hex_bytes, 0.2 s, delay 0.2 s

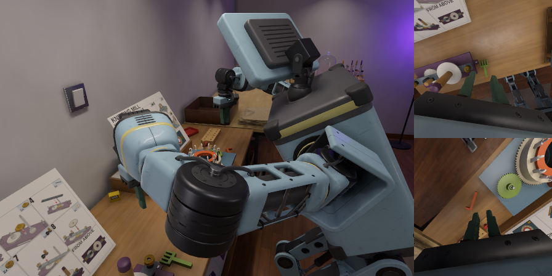R 70 413 1111, -2 100 -1, -74 -2 -67, 17. L -165 410 526, 1 100 0, 73 -1 68, 34. Base. Camera 620, -1 41 91, 100 4 0

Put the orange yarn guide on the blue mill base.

7837327E780E7F27FDD8A800800800800800800B1B800800800
